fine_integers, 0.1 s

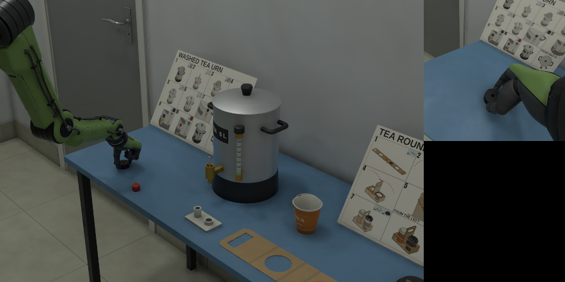R 568 -112 16, 6 23 -97, 97 -24 0, 19, tips 15 22 124, 15 70 126, 6 43 68, -10 40 60. Base. Camera -993 -1206 1026, 80 40 -44, 44 -90 -1
56807,-11227,1612,-23474,-18320,-2852,1920,1525,2225,12430,1498,6963,12564,641,4329,6791,-985,4009,6000,0,0,0

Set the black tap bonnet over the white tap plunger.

56806,-11222,1601,-23460,-18319,-2851,473,1612,3398,12217,1636,5819,12337,641,4329,6491,-985,4109,5700,5,-1,3
